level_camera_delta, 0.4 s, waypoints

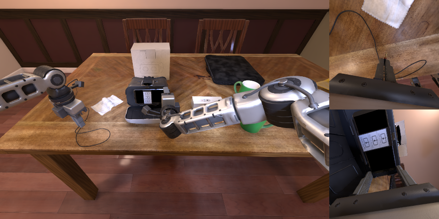R 5 373 504, -8 17 98, -1 -99 17, 69. L -336 412 381, 2 100 3, 90 0 -43, 4. Head -1 42. Camera 448, 0 66 75, 100 0 0

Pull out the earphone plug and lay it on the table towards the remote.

R500500500500500500490 L494523495499500500496 E501500
